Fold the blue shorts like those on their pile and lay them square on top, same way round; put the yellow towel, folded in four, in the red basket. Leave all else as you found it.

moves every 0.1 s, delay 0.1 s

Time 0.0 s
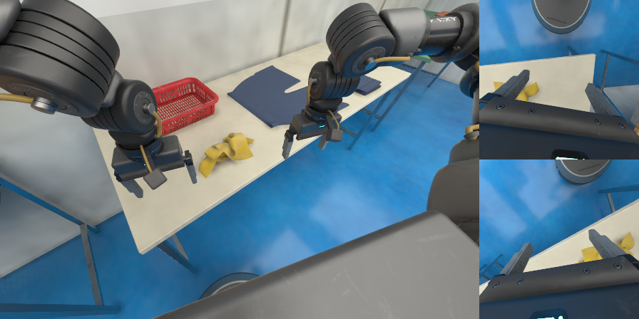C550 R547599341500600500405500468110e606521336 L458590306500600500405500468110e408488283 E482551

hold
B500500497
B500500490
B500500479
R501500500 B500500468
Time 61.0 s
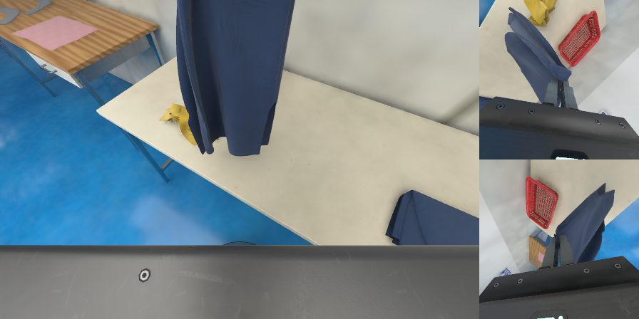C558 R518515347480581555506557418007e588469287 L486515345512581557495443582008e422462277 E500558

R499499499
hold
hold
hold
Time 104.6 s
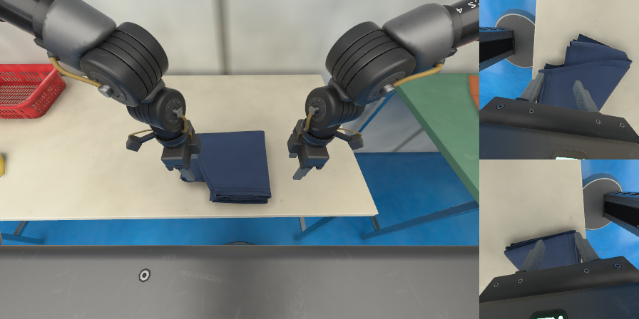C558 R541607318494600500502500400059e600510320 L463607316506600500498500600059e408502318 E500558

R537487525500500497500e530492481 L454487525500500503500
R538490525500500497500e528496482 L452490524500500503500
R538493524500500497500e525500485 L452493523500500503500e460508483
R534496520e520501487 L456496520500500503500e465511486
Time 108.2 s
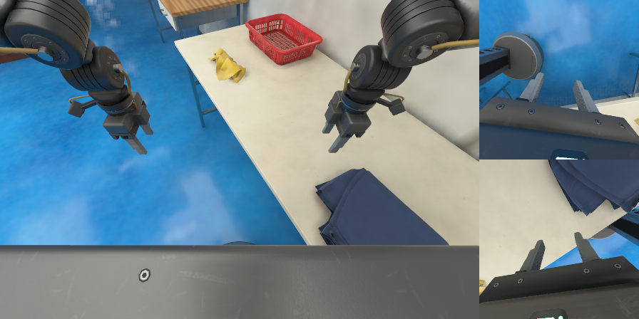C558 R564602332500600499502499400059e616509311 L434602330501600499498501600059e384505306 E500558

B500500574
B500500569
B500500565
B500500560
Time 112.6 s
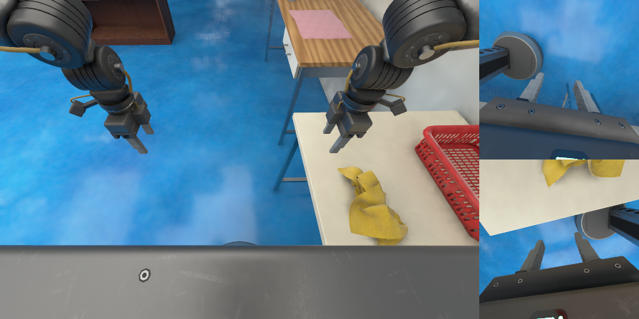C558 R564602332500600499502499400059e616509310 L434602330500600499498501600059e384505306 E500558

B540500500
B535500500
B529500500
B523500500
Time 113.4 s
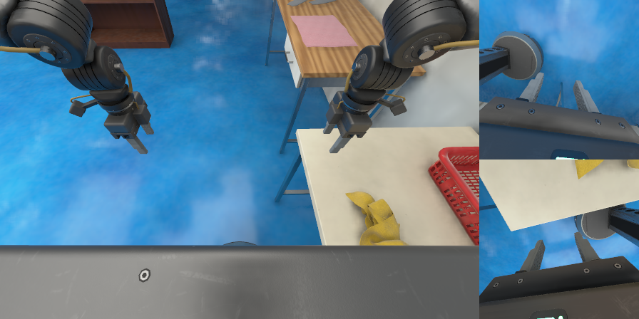C558 R564602332500600499502499400059e616509310 L434602330500600499498501600059e384505306 E500558

B500500488
B500500478
L502500500 B500500468
B500500459
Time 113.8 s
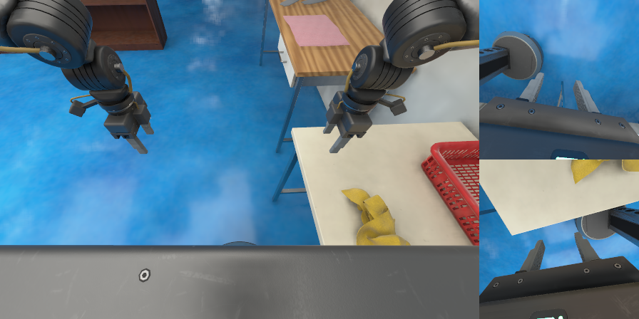C558 R564602332500600500502500400059e617509310 L434602330501600500498500600059e384505306 E500558

R502500499 B500500451
L501499500 B500500443
R501500499500501500500 B500500436
B500500430
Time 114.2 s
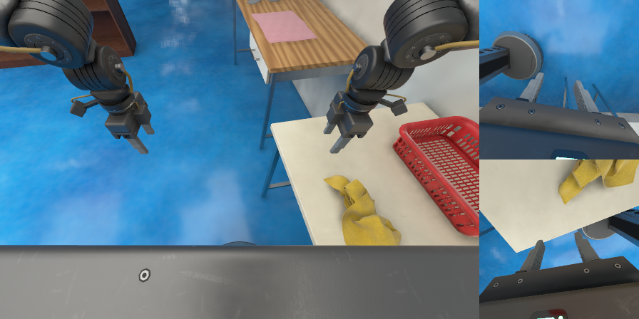C558 R564602332500600500501500400059e617509310 L434602330501600499498501600059e385505307 E500558

B500500426
B500500420
B500500418
B500500414
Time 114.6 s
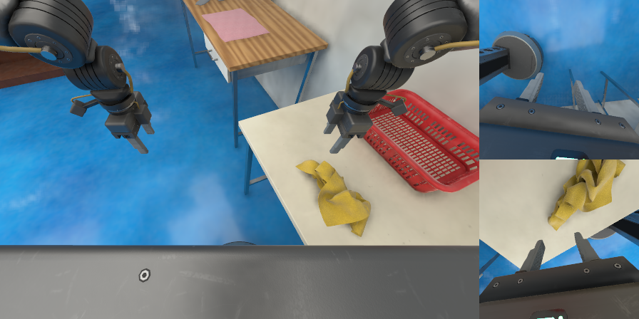C558 R564602332500600499501499400059e617509310 L434602330500600499498501600059e385505306 E500558

R501499499 L501499500 B500500414
B500500413
B500500413
B500500415
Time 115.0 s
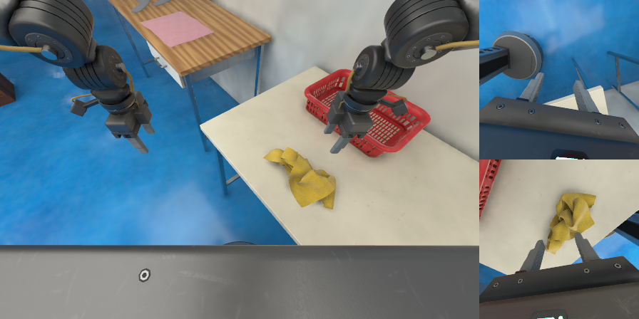C558 R564602332500600499501499400059e617509310 L434602331500600499498501600059e385505307 E500558

L500500499 B500500419
B500500422
B500500428
R499500500 B500500434
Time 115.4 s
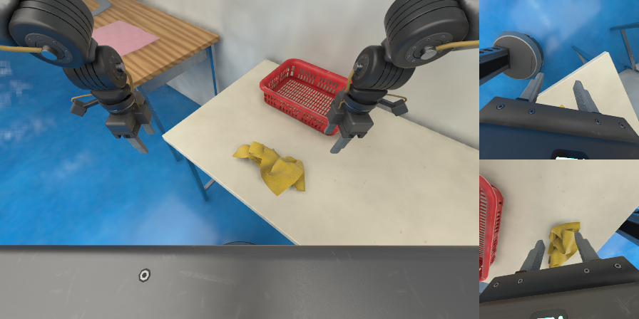C558 R564602332500600499501499400059e617509310 L434602330500600499498501600059e384505307 E500558

B500500440
B500500447
B500500455
L499500499 B500500464
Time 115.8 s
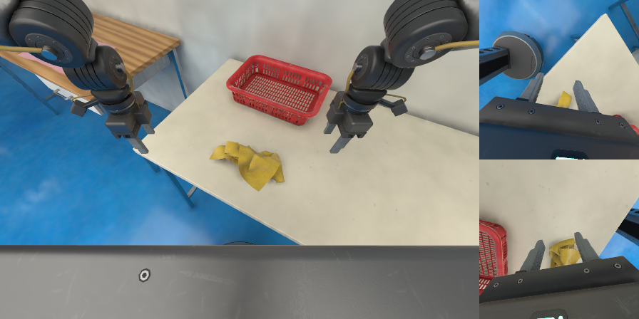C558 R564602332500600499501499400059e616509310 L434602330500600499498501600059e384505307 E500558

B500500472
R499500500 B500500482
R498500501 L498500500
hold
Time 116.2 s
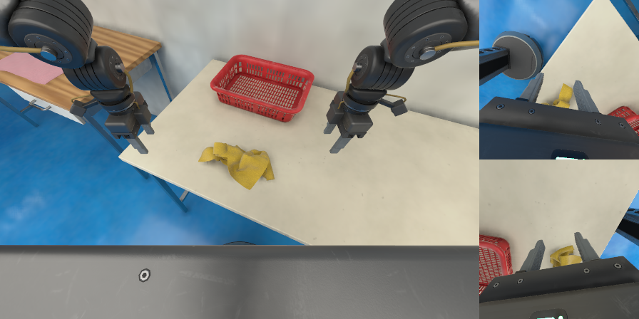C558 R564602332500600499501500400059e616509310 L434602330500600499498501600059e384505307 E500558

hold
hold
hold
hold
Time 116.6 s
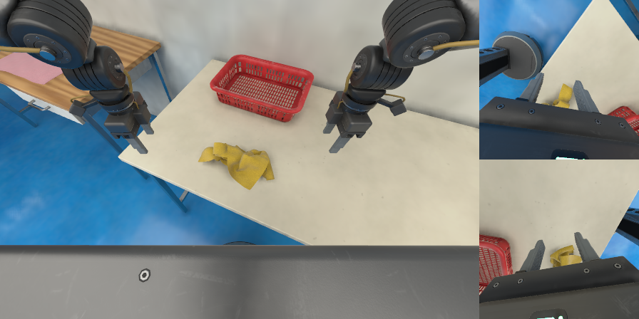C558 R564602332500600499501499400059e616509310 L434602330500600499498501600059e384505306 E500558

R490500496500499500475 L506500503500503500473
R479501491500498500500 L512501505500507500500
R468503487500497500500 L518504508500512500500
R462506486500497500500 L521506510500514500500
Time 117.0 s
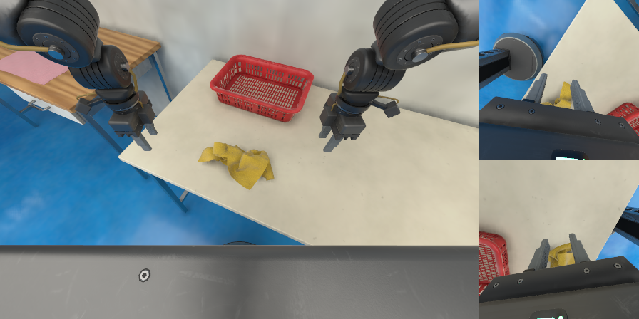C558 R557603329500600500503500400034e611509314 L438603332500600499507501600033e388505309 E500558

R459509485500497500500 L523509511500515500500
R459511486500497500500e460501520 L523511511500516500500
R461514487500496500500e459504519 L522514510500516500500
R462516489500496500500e460507518 L521516509501516500500
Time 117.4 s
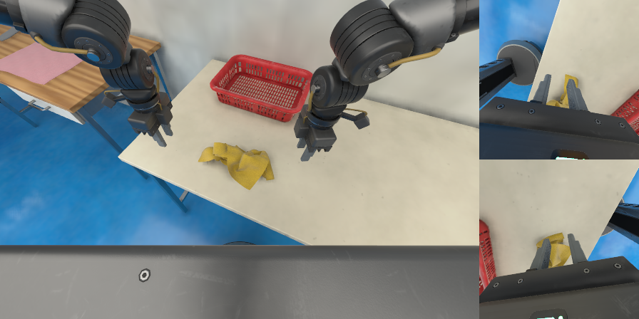C558 R540607323500600500508500400034e595509322 L447607337500600499529501596032e398507316 E500558

R463518490500496501500e460512517 L520518509501516500500
R465519491500497501500 L519520509500516500500
R467521492500497500500 L518521509500516500500
R468522494500496500500 L516522507501516500500
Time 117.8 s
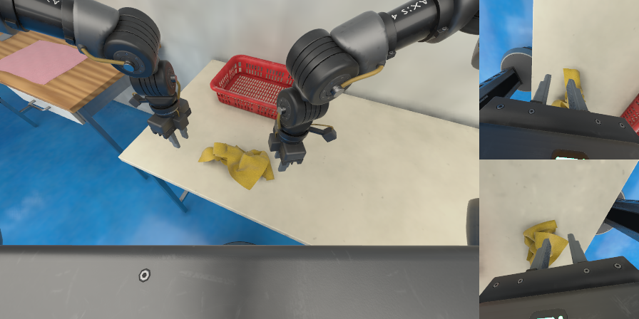C558 R526615319500600500513500401034e578515328 L455615340499600499550501586032e407513322 E500558

R468523496500496500500 L515523507501516499500
R470524497500496501500 L514524507500515499500e518515510
R473529499500496501500 L513528506500513500500
R477531500500496500500 L512531505501512500500
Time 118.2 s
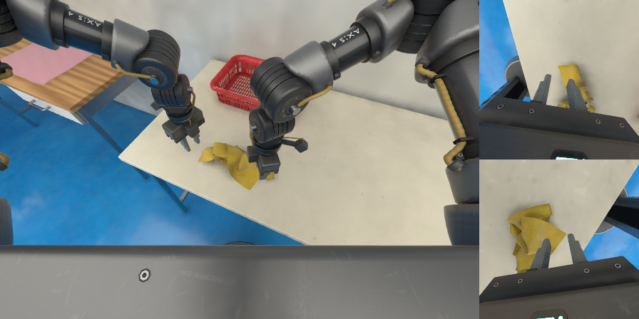C558 R513625318500600499519499402034e564525332 L461625343500600500568500574032e414519327 E500558

R482529501501497500500e476523504 L509529504501510500500e509525509
R486524501501498500500e482518502 L506524504500508500500e503527508
R492514501e490509501 L503514502
Re496503500
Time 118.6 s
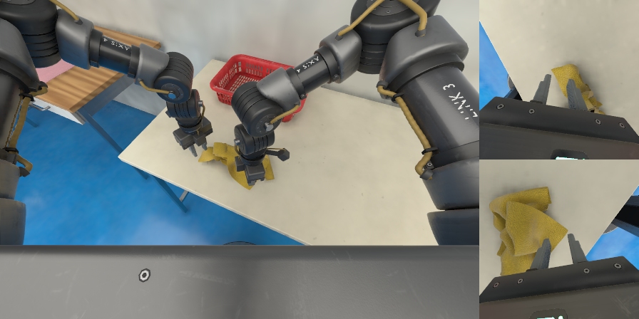C558 R507635318500600500522500402034e556532333 L464635345500600500576500566032e417529330 E500558

hold
R501499499
hold
hold
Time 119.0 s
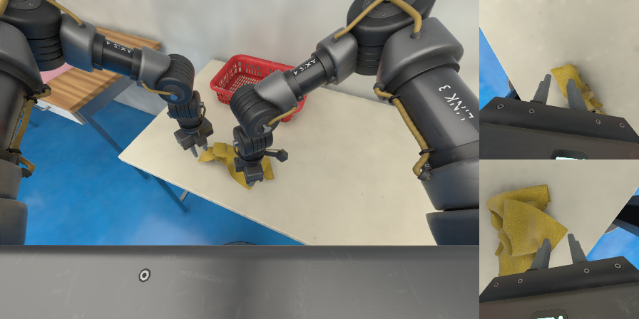C558 R507635318500600500522500402034e556532333 L464635345500600500575500566032e417529330 E500558

R500504500 L500504499
R501508499 L501508498
R502513499 L502513498500501500500
R502516499 L502515499
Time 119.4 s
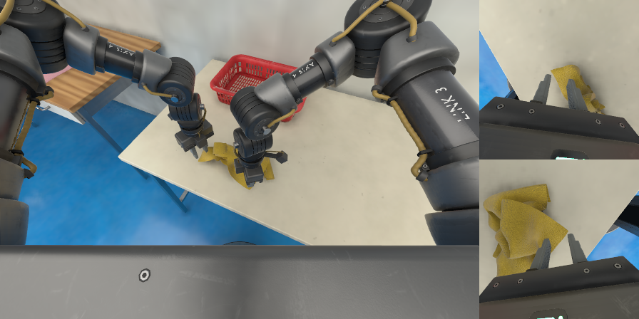C558 R508638318500600500522500402034e556535334 L464638345500600500576500565032e417531331 E500558

R501517499 L501517499
R500517499 L500517499
R500514500 L500515499
R500511500 L500511500
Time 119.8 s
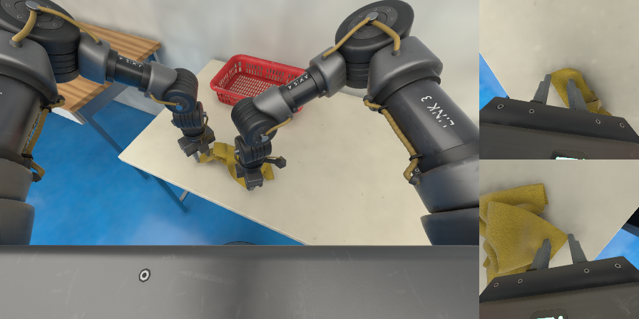C558 R508645318500600500522500402034e555541334 L465645344500600500576500565032e419537332 E500558

R500506499 L500506500
R500502499
hold
hold
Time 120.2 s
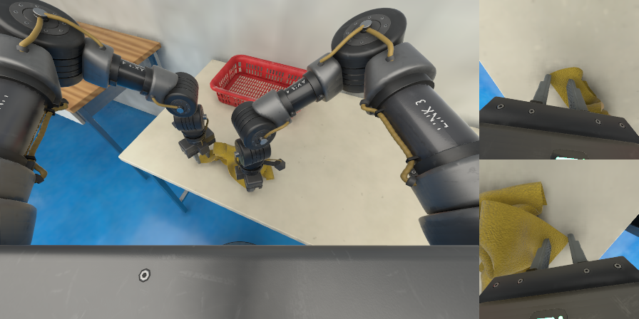C558 R508646318500600500522500402034e555542335 L465646345500600500576500565032e418538332 E500558

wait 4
R500501501500500500490 L500503500499500500490
R500501501500500500490 L500502500499500500490
R500501501500500500490 L500502500500500501486
L499502499
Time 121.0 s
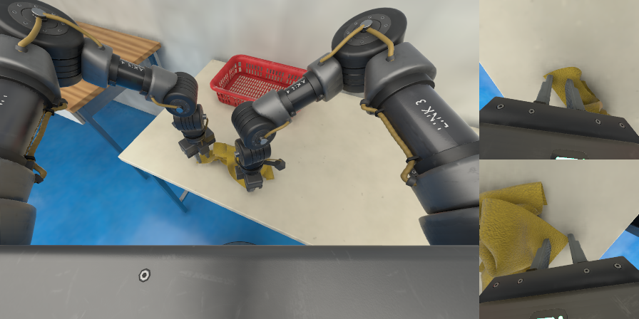C558 R508646318500600500522500402026e555542334 L465646345501600500576499565018e418538332 E500558

R500501500499500500492
hold
R500501500500500500500 L499502500499500500500
hold
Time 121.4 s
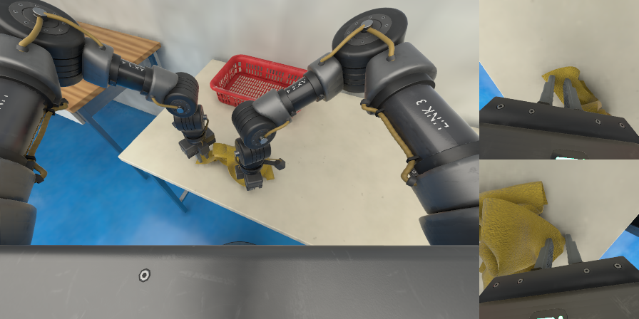C558 R508646318500600500522500402016e555542334 L465646344500600501576499565018e418538332 E500558

hold
hold
R500501500500500500492 L499502499500500501491
R500501500500500500492 L499502499500500501491
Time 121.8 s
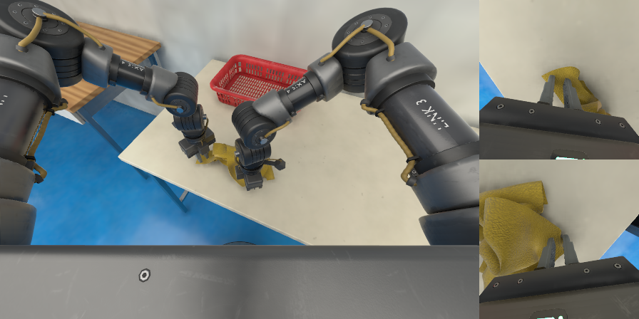C558 R508646318500600500522500402010e555542334 L465646344500600500576499565018e418538332 E500558

R500501500500500500495 L499502500499500501491
L499502500499500500492
hold
L499502499500500500495
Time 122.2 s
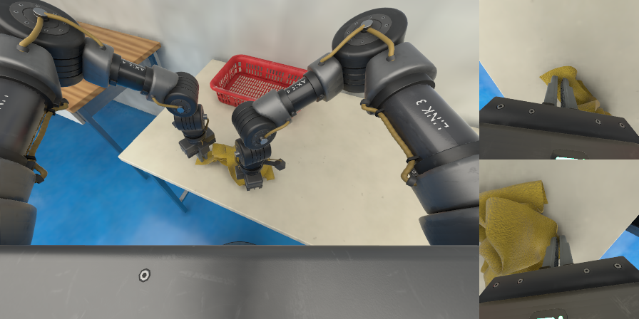C558 R508646318500600500522501402003e555542334 L465646344500600500576500565006e418538332 E500558

hold
hold
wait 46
R500495500 L499495500499499501500
R500488500499501500500 L498489499499498501500
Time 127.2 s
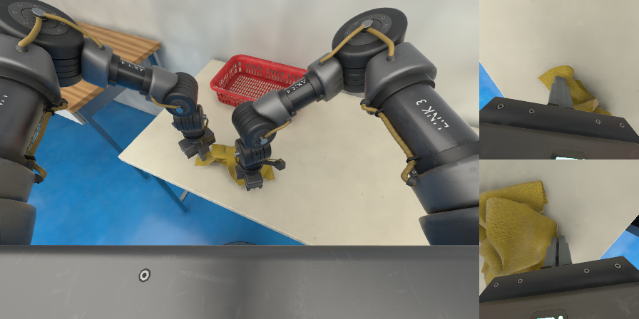C558 R508646318500600500522500402003e555541334 L465646344500600500576499565000e418537332 E500558

R502480500 L498481499500498500500
R503476500500502500500 L497477499500497500500
R504474500500503500500e506476497 L497473500500496500500e495479496
R504473500500504500500 L496473500500496500500e496478495
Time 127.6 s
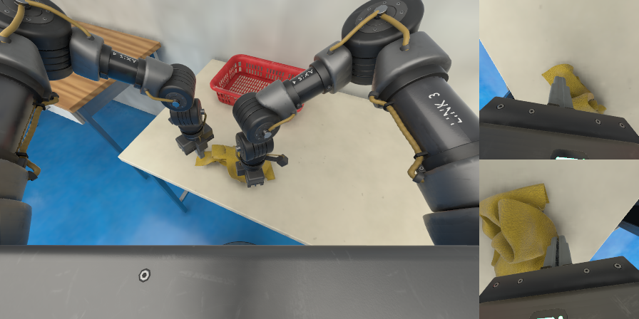C558 R509638318500600500520500402003e558534334 L464638344500600500573500568000e416531330 E500558

R506473500500504500500 L495473501500495500500
R507473499500505500500 L495474501500494500500
R508474498500506500500 L495474501500494500500
R509476498500506500500 L494476502500495500500
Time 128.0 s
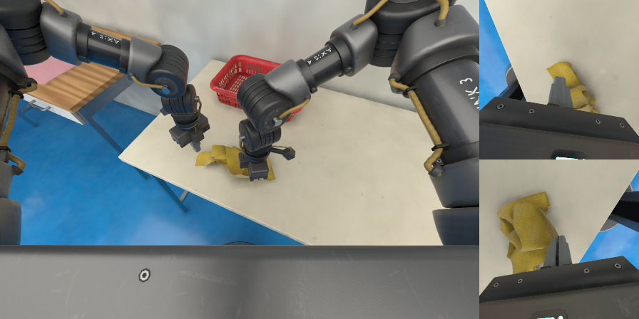C558 R511627318499600500513500401003e562525332 L462627344500600500568500573000e413523328 E500558

R509481498500505499500 L494480502500496500500
R507485498500504500500 L496485502500496500500
R503491499 L497491501
R501497500499501500500
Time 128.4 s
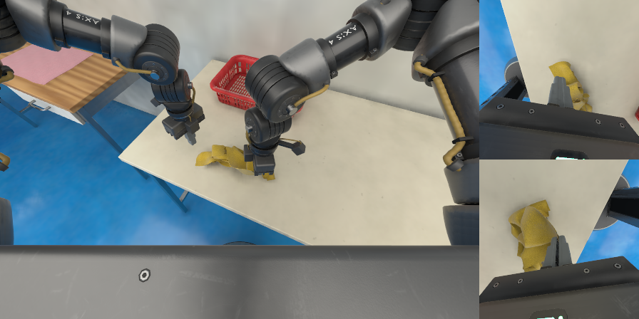C558 R514620317500600501507501400003e566520331 L460620345500600500563500577000e410519326 E500558

L500500500
hold
hold
hold
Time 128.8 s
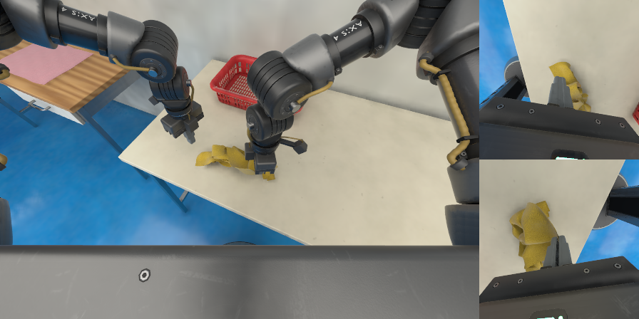C558 R514619317500600500506500400003e566520331 L459619345500600500563500577000e410519326 E500558

L501506498500500500534
L502512496
L503519494501500499500
L504522493e504515505
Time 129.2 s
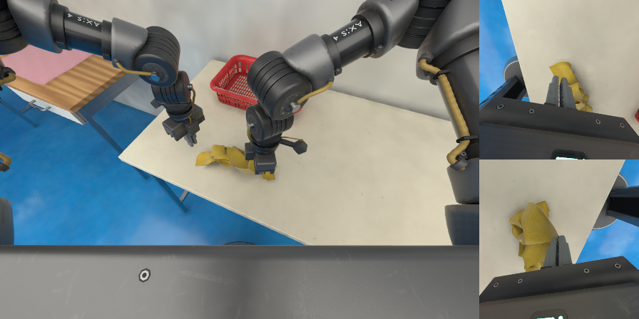C558 R514619317500600500506500400003e566520331 L460624344500600501563499577019e410522327 E500558

L504525493501501499500e504515505
L504526493501501499500
L503527495502501499500
L502527497
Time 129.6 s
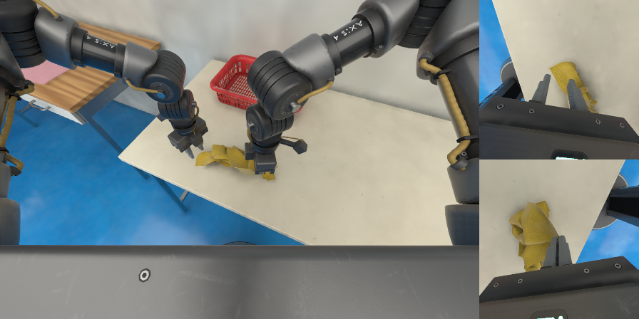C558 R514619317500600500506500400003e566519331 L462634341502600503564497577034e412529329 E500558

L500527499501501499500
L500524499
L500520500
L500516500
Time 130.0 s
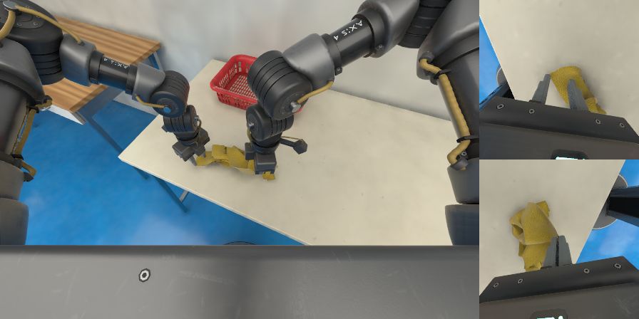C558 R514619317500600500506500400003e566519331 L462644341503600503565496576034e412537330 E500558

L500509500
hold
Le499505500
hold
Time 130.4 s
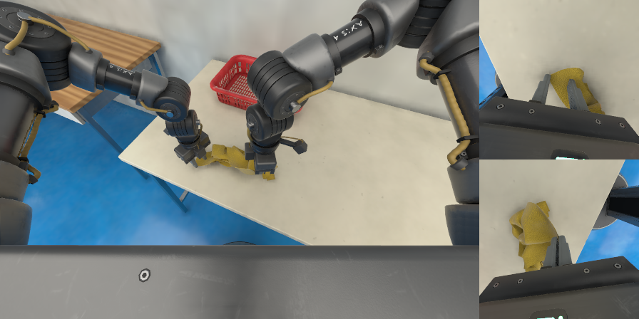C558 R514619317500600500506500400003e566520331 L462646341503600504565496576034e412539331 E500558

hold
L500502500501500499490
L500502500501500499490
L500502499501500499490
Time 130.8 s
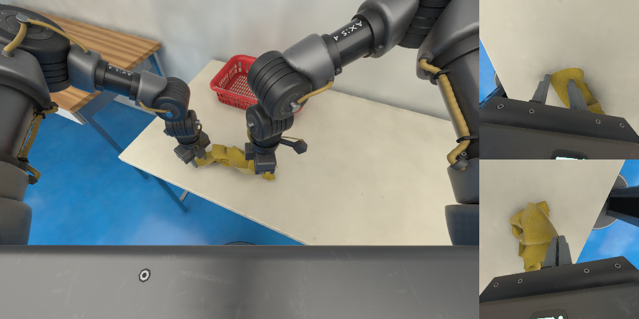C558 R514619317500600500506500400003e566520331 L462646341503600505565494576029e411540331 E500558

L500502500500500500490
hold
hold
hold
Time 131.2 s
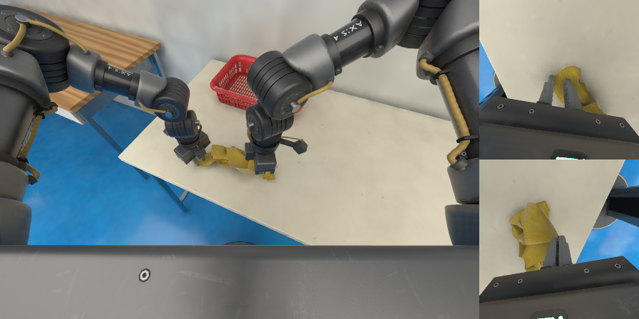C558 R514619317500600500506500400003e566520331 L462646341504600505565494576019e411540331 E500558

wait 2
L500502499500500500490
L500502499500500500490
L499502499500500500495
hold
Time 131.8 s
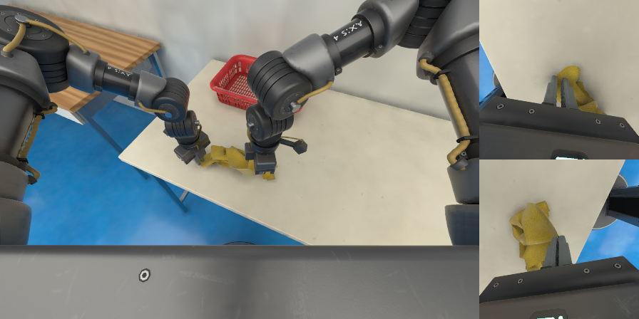C558 R514619317500600500506500400003e566520331 L462646341504600505565493576009e411540330 E500558

hold
hold
hold
hold
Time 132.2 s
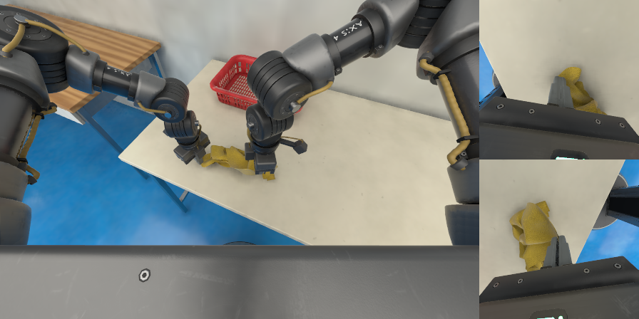C558 R514619317500600500506500400003e566520331 L462646341504600505565493576000e411540330 E500558

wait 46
L498501498499500500536
L497501497499500501500
L497502496499500501500
L498501497
L498501498
